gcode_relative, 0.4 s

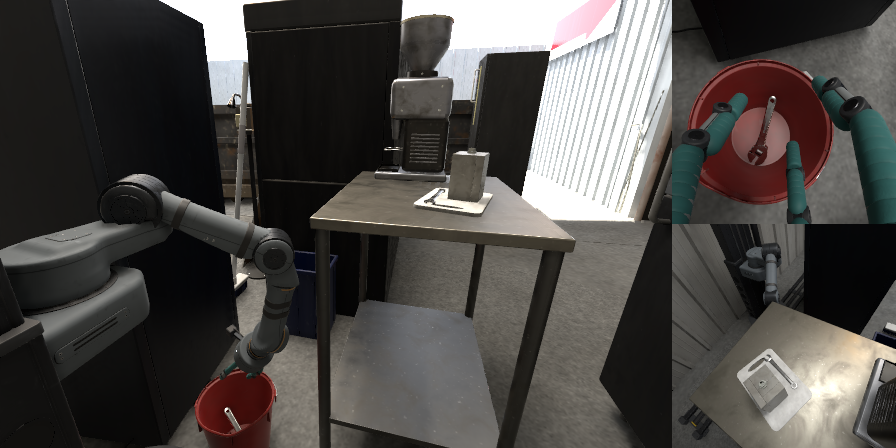R 416 -51 350, 28 59 -76, 76 34 55, 80. Base. Camera -260 -552 1101, 92 24 -32, 25 -97 0

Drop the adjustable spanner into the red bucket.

G91 G1 X-1.1 Y-2.2 Z40.4 A-11.8 B5.3 C-0.7 S98.0
